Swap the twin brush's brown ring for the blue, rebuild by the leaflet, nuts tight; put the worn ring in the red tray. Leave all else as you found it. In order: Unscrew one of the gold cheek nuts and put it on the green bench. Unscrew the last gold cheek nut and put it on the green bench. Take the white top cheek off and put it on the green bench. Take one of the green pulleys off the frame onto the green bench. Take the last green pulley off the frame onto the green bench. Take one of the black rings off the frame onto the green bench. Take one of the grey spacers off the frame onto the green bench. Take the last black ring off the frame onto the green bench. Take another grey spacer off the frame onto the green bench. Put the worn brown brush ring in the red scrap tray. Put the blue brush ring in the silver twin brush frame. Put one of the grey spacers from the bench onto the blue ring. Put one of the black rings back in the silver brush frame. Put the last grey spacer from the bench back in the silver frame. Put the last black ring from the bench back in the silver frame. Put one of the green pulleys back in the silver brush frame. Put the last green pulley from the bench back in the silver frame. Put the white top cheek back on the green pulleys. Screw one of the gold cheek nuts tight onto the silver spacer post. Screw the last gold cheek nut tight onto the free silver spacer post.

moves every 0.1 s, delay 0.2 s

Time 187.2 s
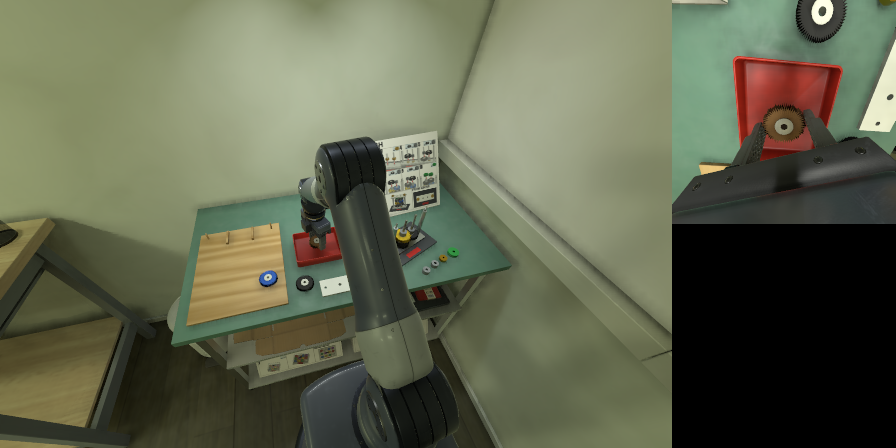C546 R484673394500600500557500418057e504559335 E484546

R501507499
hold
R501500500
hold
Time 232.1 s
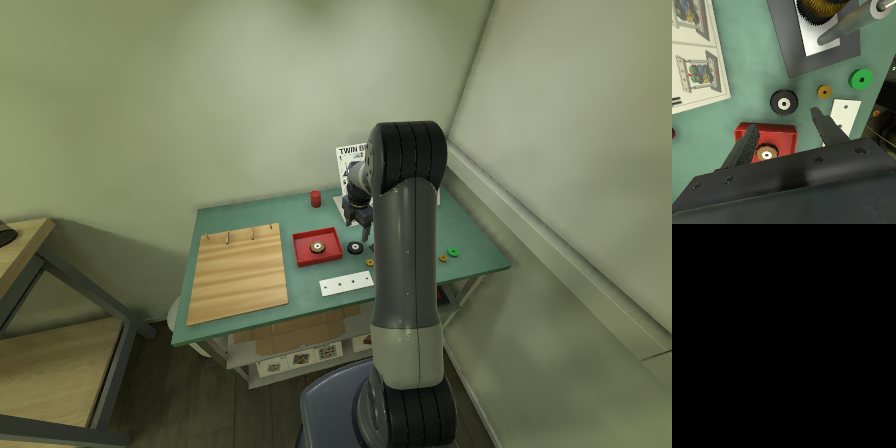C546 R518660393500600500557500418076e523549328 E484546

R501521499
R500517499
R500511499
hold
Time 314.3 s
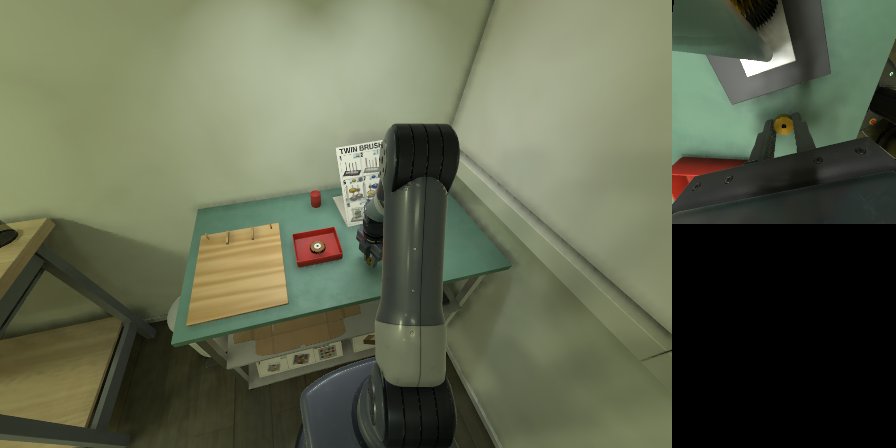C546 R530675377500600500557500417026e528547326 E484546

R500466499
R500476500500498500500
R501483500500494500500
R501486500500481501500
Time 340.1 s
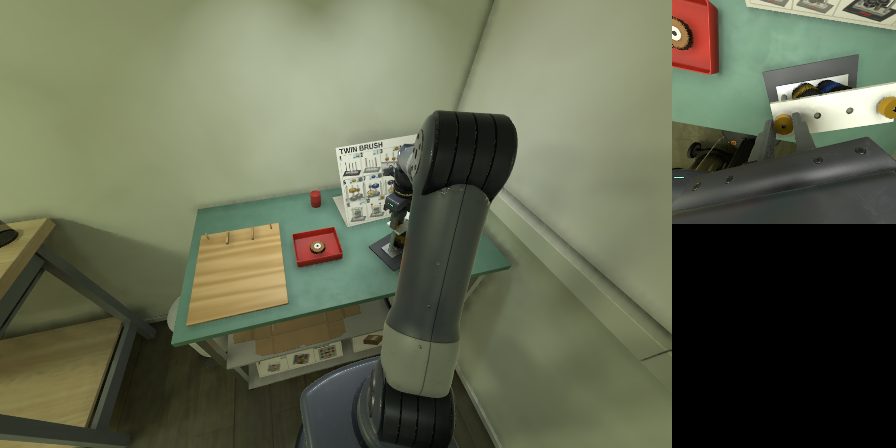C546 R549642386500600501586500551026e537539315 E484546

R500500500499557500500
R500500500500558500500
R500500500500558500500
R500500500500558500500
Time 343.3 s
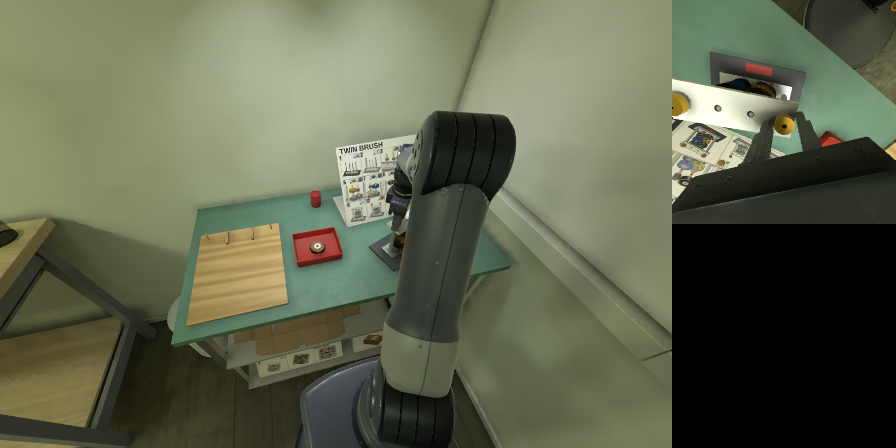C546 R548643387500600500486500401035e535541317 E484546

R501500499500442500500
R500500500500443500500
R500499499500442500500
R500499499500443500500
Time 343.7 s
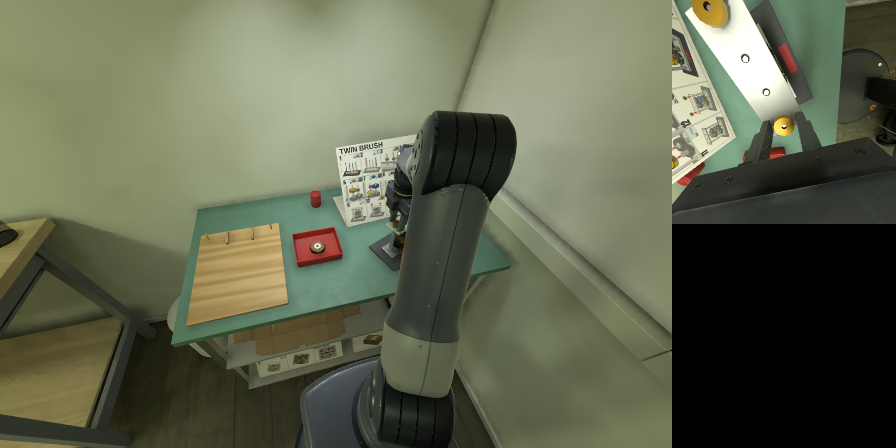C546 R548643387500600500558500419035e536541317 E484546

R500499499500444500500
R500500500500443500500
R500500500500442501500
R501499499500443501500
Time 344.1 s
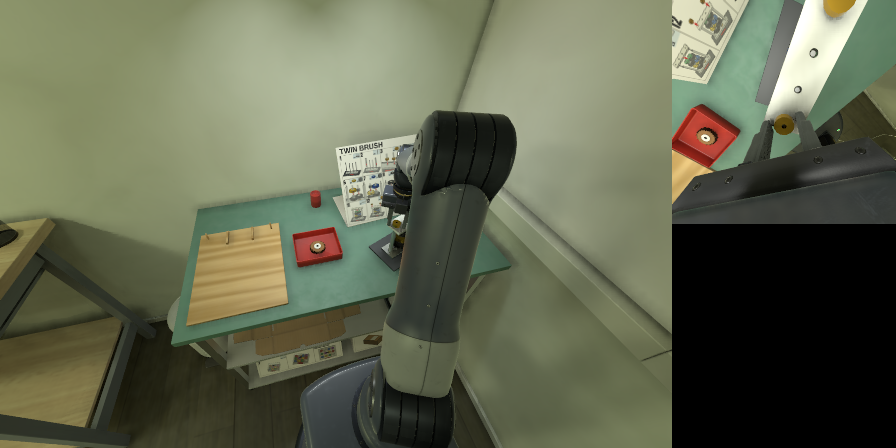C546 R548643387500600500600500493035e535540317 E484546

R501499499500443500500
R500499499500442500500
R500500500500442500500
R500500499501444500500
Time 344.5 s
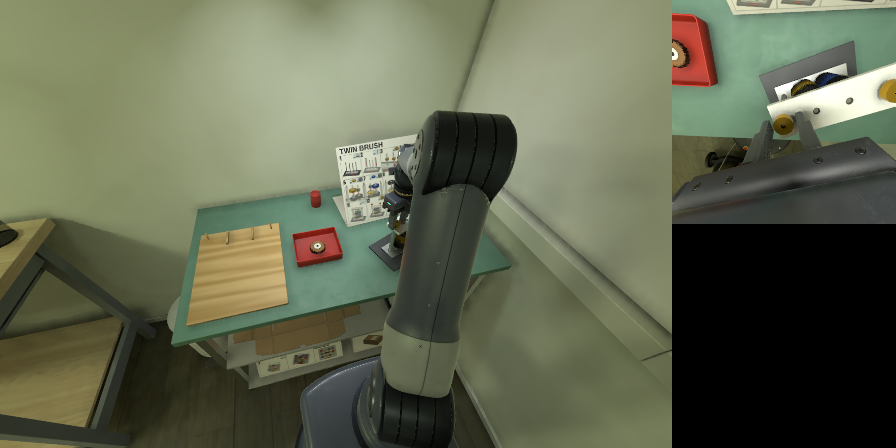C546 R548643387500600500569500572035e536541317 E484546

R500500499501443500500
R500499499500443500500
R500499500500445500500
R500499500500454500500
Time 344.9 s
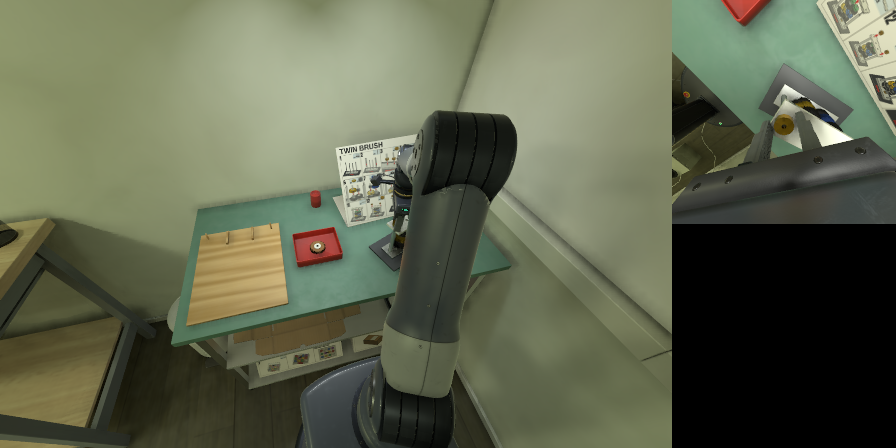C546 R548643387500600500491500600035e536541317 E484546

R500500499500467500481
R500500499500483500500
hold
hold
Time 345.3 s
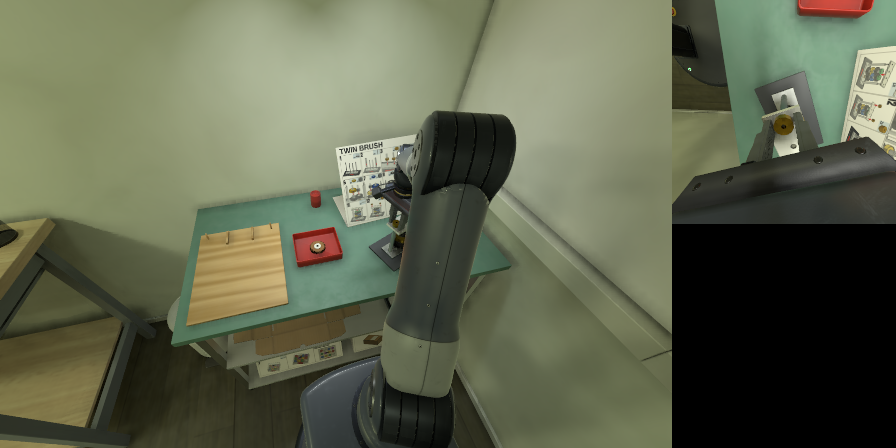C546 R548643387500600500443500582026e536541317 E484546

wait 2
R500499500500511500500
R500499500500524500500
R500499500500536500500
R500499500500546500500
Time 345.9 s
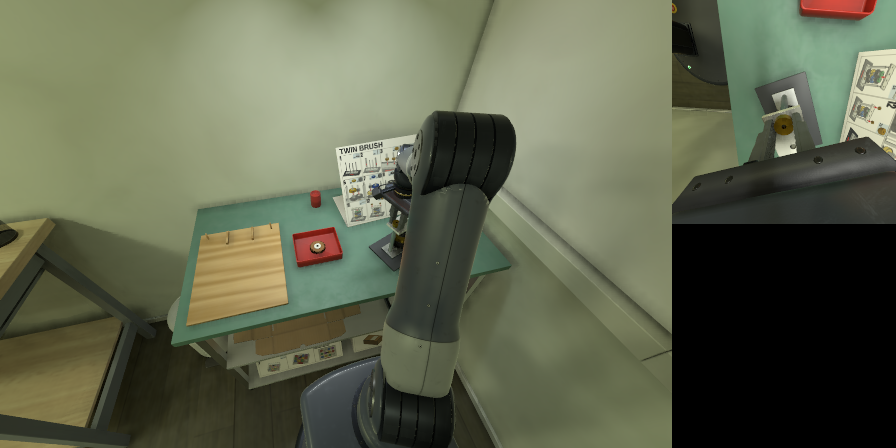C546 R548643387500600500453500588026e536541317 E484546

R500499500500551500500
R500499500500552500500
R500499500500552500500
R500499500500553500500
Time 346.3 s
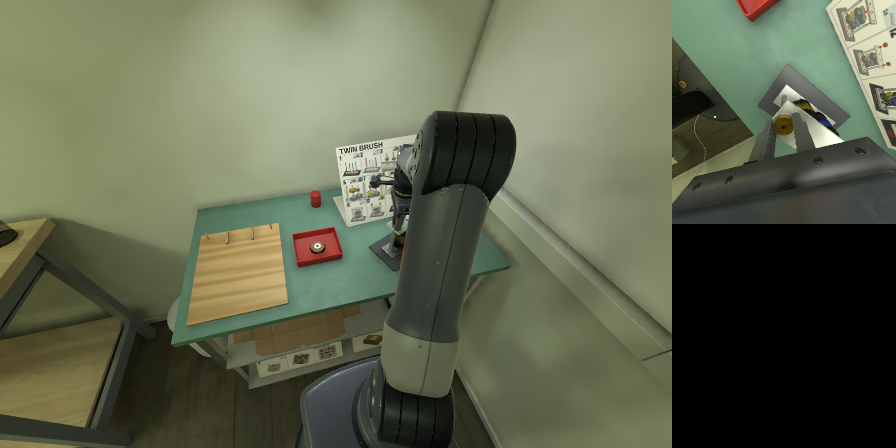C546 R548643387500600500520500598026e536541317 E484546

R500499500500552499500
R500499499500552499500
R500499499500551500500
R500499499500552500500
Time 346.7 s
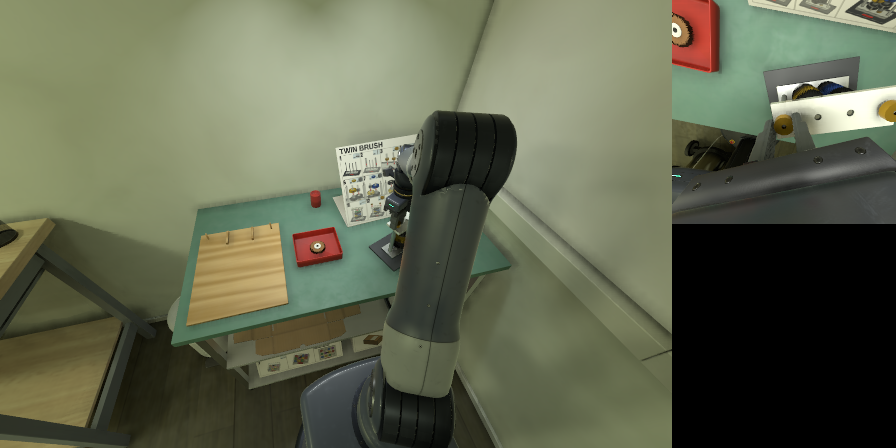C546 R548643387500600500584500554026e536541317 E484546

R500500500500553500500
R500500500500552500500
R500500500500551500500
R500500499500551500500
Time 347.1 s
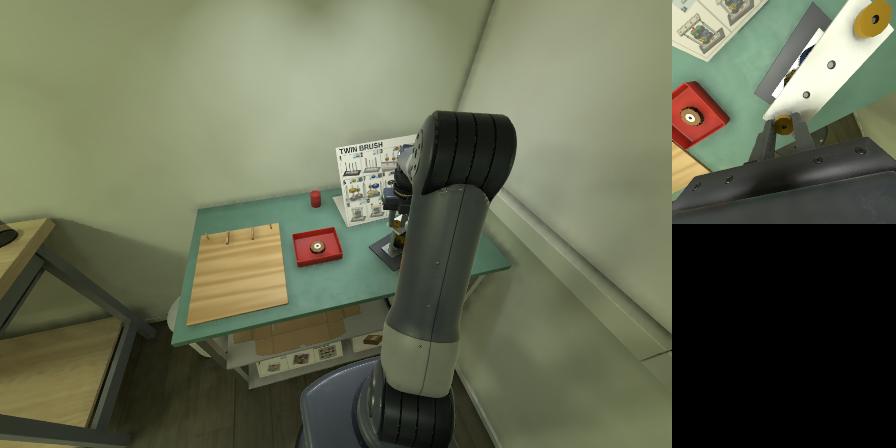C546 R548643387500600500597500477026e536541317 E484546

R500500499500553500500
R500500499500552500500
R500500500500546500500
R500500500500539500500
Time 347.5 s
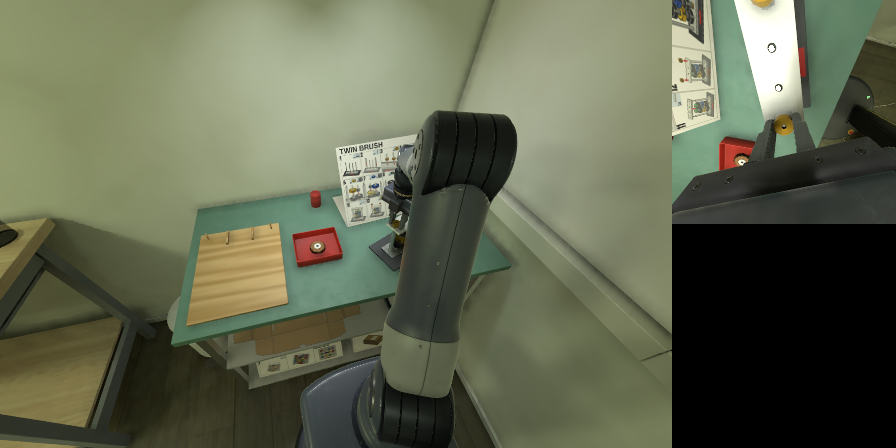C546 R548643387500600501552501415026e536540317 E484546

R500500500500533500500
R500500500499528500500
R500499500499526500500
R500499500500525500500
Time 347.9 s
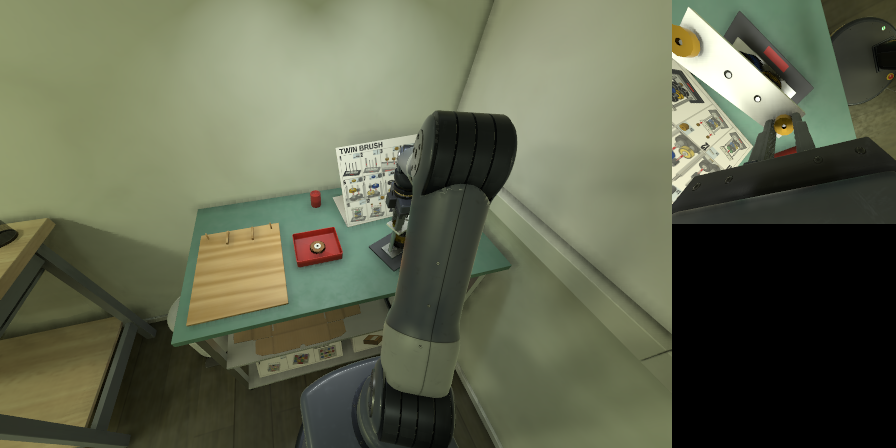C546 R549642387500600501499501400026e537539316 E484546

R500499500500525500500
R500499500500525500500
R500499500500525500500
R500499500500525500500
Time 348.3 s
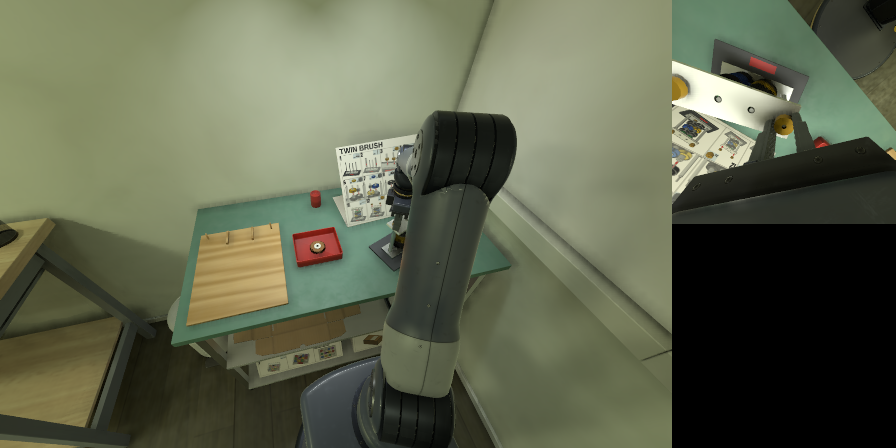C546 R548643387500600500461500408026e536541317 E484546

R500499500500521500500
R501500499500515500500
R501500499500509500500
hold
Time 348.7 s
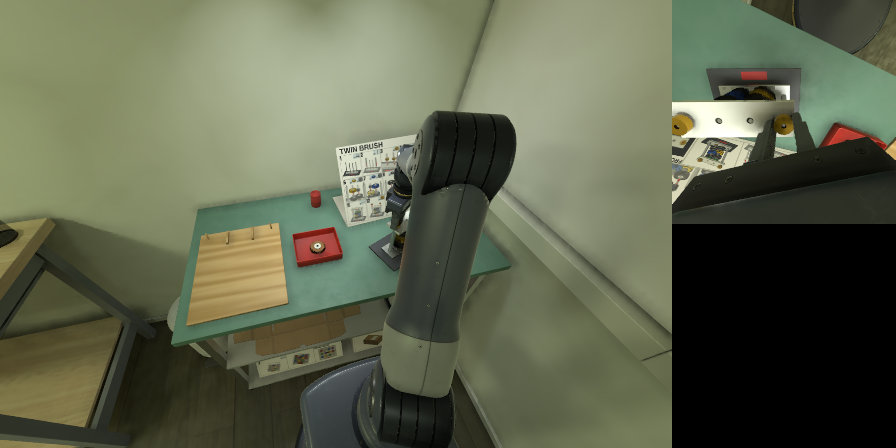C546 R548643388500600500432500426026e536541317 E484546

hold
R500500499500501500515
hold
R500499500
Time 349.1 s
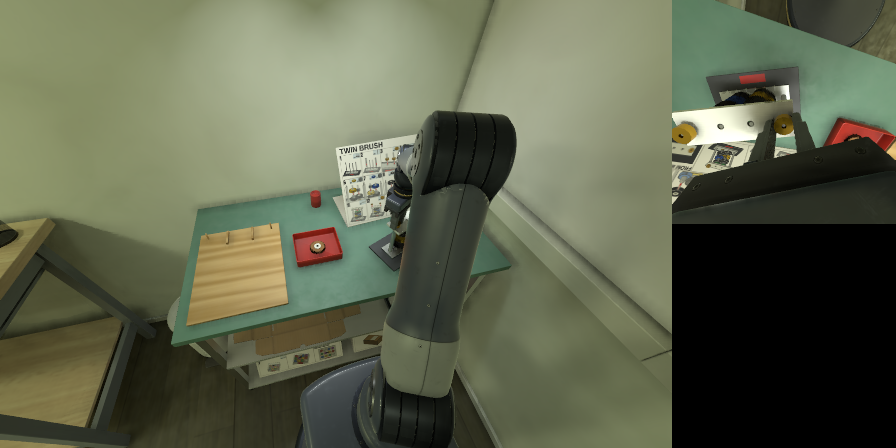C546 R548643387500600500430500428026e536541317 E484546

hold
hold
hold
R501494499
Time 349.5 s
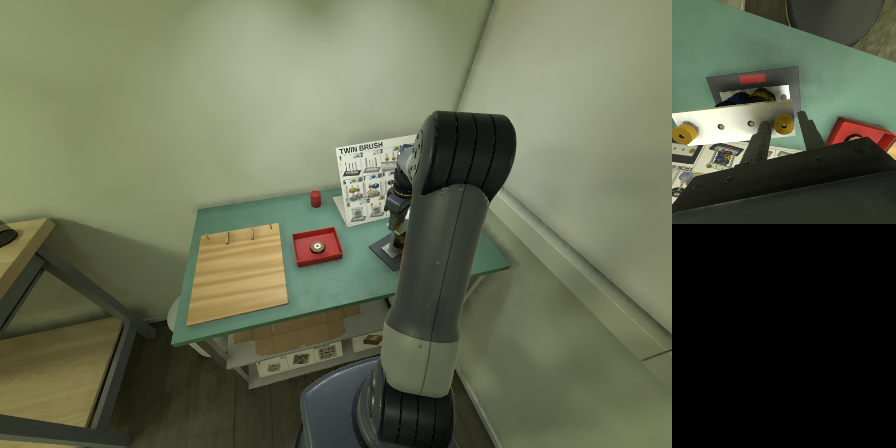C546 R548643388500600500430500429041e536541317 E484546

R501487499
R501478499
R501473499500500500540
R502477498500499500540
R503484498500495500540
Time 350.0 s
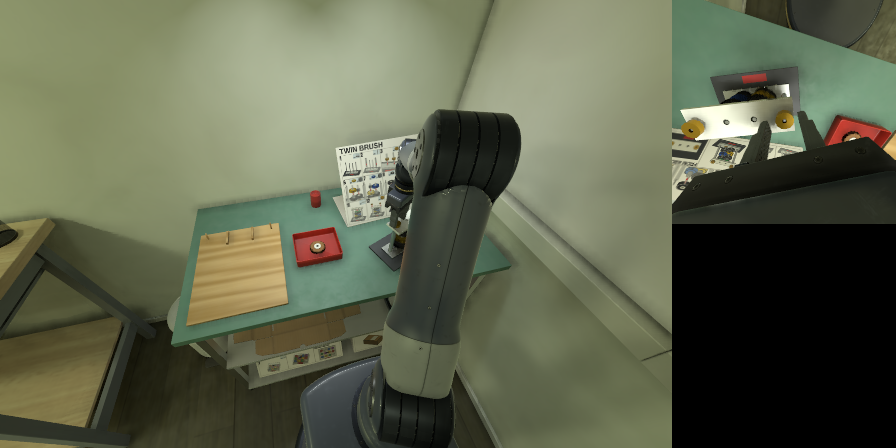C546 R548636387500600500430500429041e535538313 E484546

R504490497500484500540
R505492497500472500540
R509493496500461500540
R512493494500452500534
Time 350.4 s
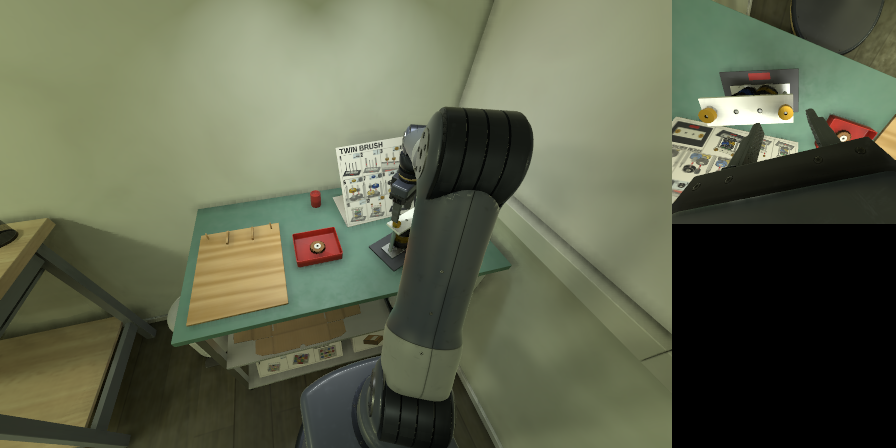C546 R550630387500600500444500417072e535537311 E484546

R514493493500448500500
R514493493500449500500
R514493493500448500500
R513492493500447500500
